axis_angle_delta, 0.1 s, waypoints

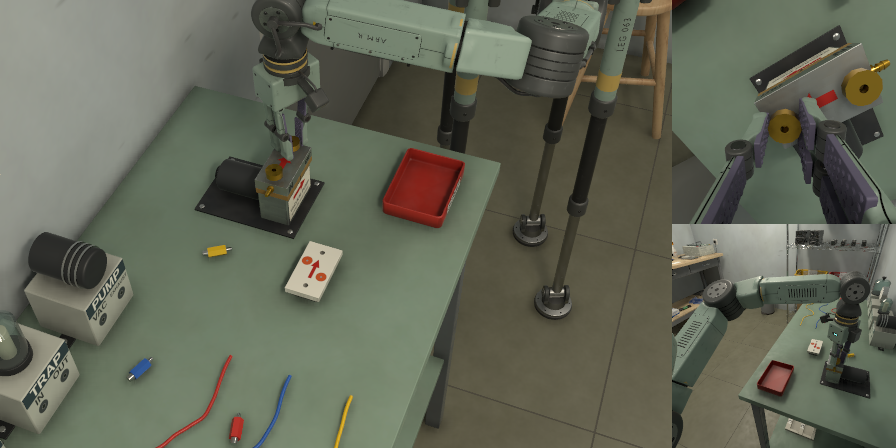R 478 -471 116, -1 0 -100, 62 -79 0, 24. Base. Camera 1483 -398 1057, -66 0 -75, 1 100 -2

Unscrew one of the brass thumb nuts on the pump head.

position: 0.1 -0.1 0.1; rotation: 0.00 0.00 1.00 13.5; gripper: 3.3
base: 0.0 0.0 0.0
